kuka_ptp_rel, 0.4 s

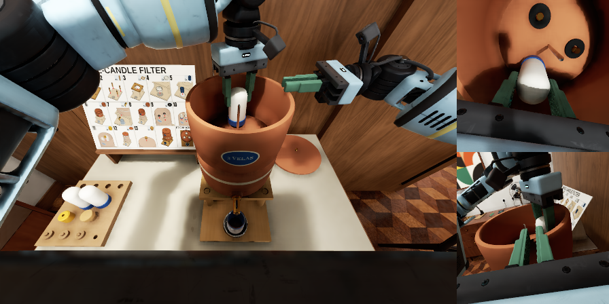R joints 108 57 -80 97 -11 52 -81, 511 -136 387, -2 100 -5, 100 2 0, 12. L joints 131 2 -88 64 105 -100 -92, 532 -24 339, -1 0 -100, -41 91 1, 47. Torso joints 432. Base. Head 0 51. Camera 176 0 557, 63 0 -78, 0 -100 0

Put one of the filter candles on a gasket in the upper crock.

R: PTP_REL {A1 0.28, A2 0.00, A3 0.05, A4 0.01, A5 -0.02, A6 0.01, A7 0.19}
L: PTP_REL {A1 -0.89, A2 0.24, A3 2.01, A4 0.36, A5 -1.58, A6 -0.82, A7 -43.86}
L: GRIP(44.1)
SET_torso({t1 -1.3})
